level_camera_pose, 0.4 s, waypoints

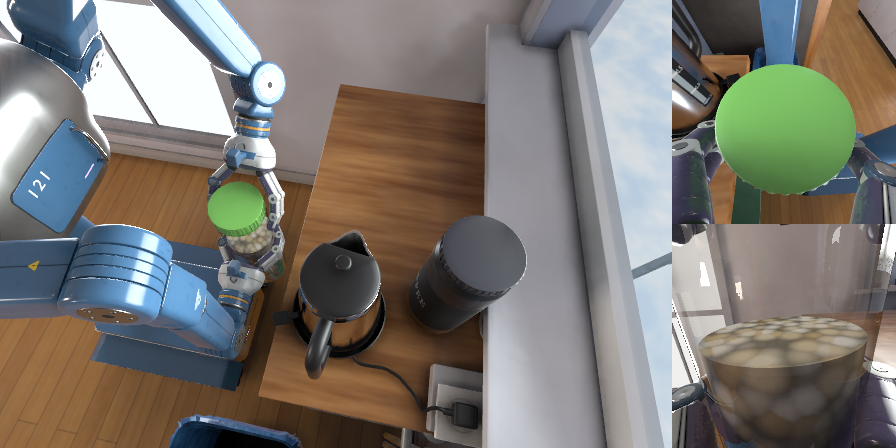R -172 712 351, 19 -1 98, 98 0 -19, 75, tips 0 -49 145, 12 43 146, -12 44 146. L -174 600 330, -19 72 -67, -96 0 27, 106, tips 0 62 146, 12 -61 147, -12 -60 147. Camera 722, 0 89 45, 100 0 0
R457678338519499598598500481075t500500500i500500500m500500500 L456650332481572433404500527106t500500500i500500500m500500500

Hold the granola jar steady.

R457678338519502598598501481060t500531495i500475496m500475496 L457648333481574435404500528126t500511500i500488500m500488500
